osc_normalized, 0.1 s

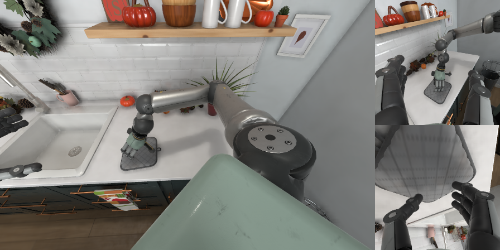R 546 -134 967, 40 23 -89, -28 95 12, 60, tips 0 -40 145, 23 38 146, 0 38 146, -23 38 146. L 489 72 1296, -4 -99 -16, -96 8 -26, 126, tips 0 76 145, 23 -74 147, 0 -74 147, -23 -74 147. Camera 109 -58 1525, 46 -50 -74, -74 -67 0

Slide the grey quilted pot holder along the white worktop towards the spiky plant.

[-0.008, 0.003, -0.048, 0.000, 0.000, 0.000, 0.05, 0.000, 0.000, 0.000, 0.000, 0.000, 0.000, 0.000, 0.000, 0.000, 0.000, 0.000, 0.000, 0.000, 0.000, 0.000, 0.000, 0.000, 0.000, -1.00, 0.000, 0.000, 0.000, 0.000, 0.000, 0.000, 0.000, 0.000, 0.000, 0.000, 0.000, 0.000]
